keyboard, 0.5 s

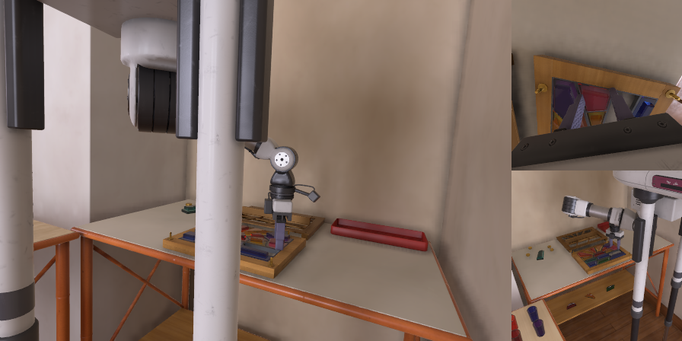R 78 261 747, 0 100 0, -1 0 -100, 46. Base. Camera 297, 1 10 100, 100 -6 0

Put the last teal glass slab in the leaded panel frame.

> a29 r38 w39 q2 x7
